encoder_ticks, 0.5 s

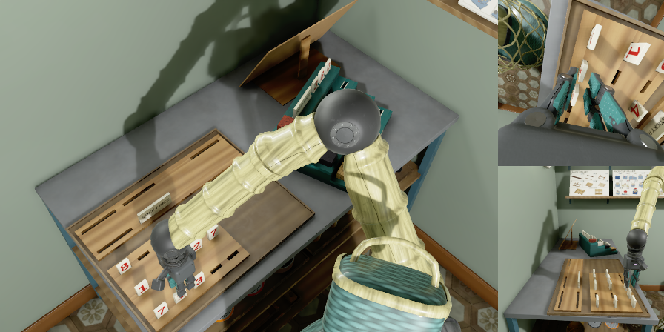R joints 149 -2 48 118 -33 -43 148, 529 150 94, 0 0 -100, 98 20 0, 22. Torso joints 499. Base. Camera -47 294 1337, 52 -31 -80, -52 -85 0
3743,2021,2599,3386,1671,1555,3735,22,499,0,0,2048

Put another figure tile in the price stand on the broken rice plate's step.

3741,2019,2598,3386,1669,1560,3736,22,499,0,0,2048
